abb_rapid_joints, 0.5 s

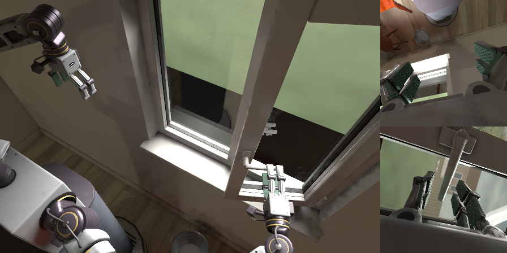R joints 108 110 -88 81 -21 56 -160, 479 -735 1426, 92 40 0, 0 0 100, 46. L joints 159 9 -106 73 -24 107 -115, 349 -55 1586, 0 0 -100, 0 100 0, 112. Torso joints 469. Camera 18 -690 2152, 54 31 -78, 51 -86 0
T_ROB_R: MoveAbsJ [107.8,110.4,-88.3,80.8,-20.6,56.5,-159.9], vmax, fine, tool0;
T_ROB_R: g_MoveTo 46.4;
T_ROB_L: MoveAbsJ [159.1,9.1,-106.4,73.4,-23.8,107.5,-115.2], vmax, fine, tool0;
T_ROB_L: g_MoveTo 112.0;
Set_torso [469.2];

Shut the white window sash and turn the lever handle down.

T_ROB_R: MoveAbsJ [107.3,108.0,-89.3,81.0,-20.1,53.3,-160.3], vmax, fine, tool0;
